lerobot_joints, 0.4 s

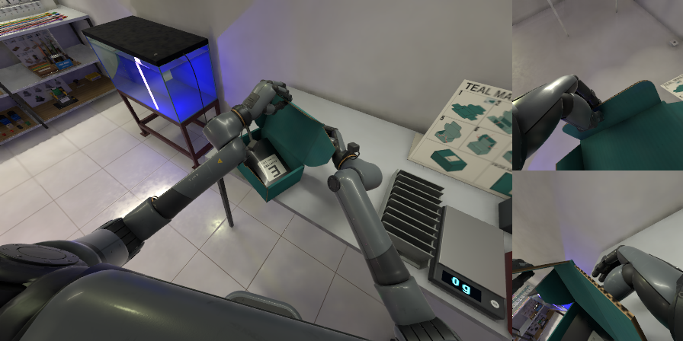R joints 11 17 -23 102 30 -23 75, 648 -39 931, 32 93 -18, 95 -33 -1, 26, tips 16 24 124, 25 67 125, 6 67 125, -14 67 121. L joints 17 30 -28 107 3 -4 38, 647 52 1044, 69 -58 -43, -39 20 -90, 0, tips 16 -40 122, 24 -52 124, 6 -53 126, -13 -56 123. Torso joints 631. Base. Camera 123 17 1379, 59 14 -79, 23 -97 0
{"right_j1.pos": 10.9, "right_j2.pos": 17.4, "right_j3.pos": -23.4, "right_j4.pos": 102.1, "right_j5.pos": 30.4, "right_j6.pos": -22.8, "right_j7.pos": 74.7, "right_grip.pos": 27, "right_thumb_x.pos": 16.0, "right_thumb_y.pos": 24.3, "right_thumb_z.pos": 123.5, "right_index_x.pos": 25.3, "right_index_y.pos": 67.2, "right_index_z.pos": 124.9, "right_middle_x.pos": 5.6, "right_middle_y.pos": 67.0, "right_middle_z.pos": 124.9, "right_ring_x.pos": -14.4, "right_ring_y.pos": 67.3, "right_ring_z.pos": 121.3, "left_j1.pos": 17.0, "left_j2.pos": 30.0, "left_j3.pos": -28.1, "left_j4.pos": 107.0, "left_j5.pos": 3.0, "left_j6.pos": -4.1, "left_j7.pos": 37.5, "left_grip.pos": 0, "left_thumb_x.pos": 16.3, "left_thumb_y.pos": -39.5, "left_thumb_z.pos": 122.0, "left_index_x.pos": 23.9, "left_index_y.pos": -51.5, "left_index_z.pos": 124.0, "left_middle_x.pos": 5.6, "left_middle_y.pos": -53.3, "left_middle_z.pos": 126.0, "left_ring_x.pos": -13.3, "left_ring_y.pos": -55.6, "left_ring_z.pos": 123.3, "t1.pos": 631.4, "forward.pos": 0.0, "left.pos": 0.0, "turn_left.pos": 0.0}

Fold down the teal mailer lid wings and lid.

{"right_j1.pos": 12.3, "right_j2.pos": 23.6, "right_j3.pos": -25.3, "right_j4.pos": 103.7, "right_j5.pos": 36.9, "right_j6.pos": -23.0, "right_j7.pos": 73.7, "right_grip.pos": 48, "right_thumb_x.pos": 17.7, "right_thumb_y.pos": 10.9, "right_thumb_z.pos": 123.4, "right_index_x.pos": 25.6, "right_index_y.pos": 71.8, "right_index_z.pos": 124.9, "right_middle_x.pos": 5.6, "right_middle_y.pos": 72.4, "right_middle_z.pos": 124.8, "right_ring_x.pos": -14.6, "right_ring_y.pos": 72.8, "right_ring_z.pos": 121.3, "left_j1.pos": 16.5, "left_j2.pos": 28.4, "left_j3.pos": -27.5, "left_j4.pos": 106.8, "left_j5.pos": 2.1, "left_j6.pos": -4.9, "left_j7.pos": 36.9, "left_grip.pos": 1, "left_thumb_x.pos": 24.6, "left_thumb_y.pos": -73.7, "left_thumb_z.pos": 102.9, "left_index_x.pos": 22.9, "left_index_y.pos": -35.6, "left_index_z.pos": 116.2, "left_middle_x.pos": 5.6, "left_middle_y.pos": -39.3, "left_middle_z.pos": 117.0, "left_ring_x.pos": -12.3, "left_ring_y.pos": -40.5, "left_ring_z.pos": 115.4, "t1.pos": 631.3, "forward.pos": 0.0, "left.pos": 0.0, "turn_left.pos": 0.0}
